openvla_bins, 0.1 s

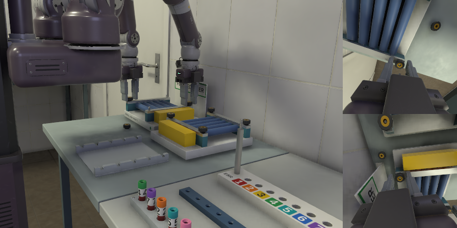R 66 -48 1185, -2 97 25, -81 13 -57, 36. L -162 -67 1234, -1 97 25, -74 16 -65, 36. Base. Camera 339, 3 -97 -25

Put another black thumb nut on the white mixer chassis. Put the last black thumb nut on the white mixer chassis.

128 124 127 128 128 128 97 128 124 127 128 128 128 99 128 128 128
